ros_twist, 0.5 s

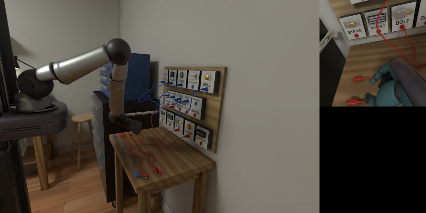R 523 158 64, 16 69 -70, 94 -31 -10, 10, tips 15 29 124, 16 65 125, 7 43 74, -10 40 66, -21 39 59. Base. Camera 200 -785 456, 46 86 -23, 89 -46 4

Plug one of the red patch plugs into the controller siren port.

twist: {linear: {x: 0.081, y: 0.038, z: -0.032}, angular: {x: -0.01, y: -0.16, z: 0.48}}
gripper: {position: 0.011}
thumb: {thumb_x: 0.000, thumb_y: 0.000, thumb_z: 0.000}
index: {index_x: 0.000, index_y: 0.000, index_z: 0.000}
middle: {middle_x: 0.000, middle_y: 0.000, middle_z: 0.000}
ring: {ring_x: 0.000, ring_y: 0.000, ring_z: 0.000}
little: {little_x: 0.000, little_y: 0.000, little_z: 0.000}
cmd_vel: {linear: {x: 0.000, y: 0.000}, angular: {z: 0.000}}
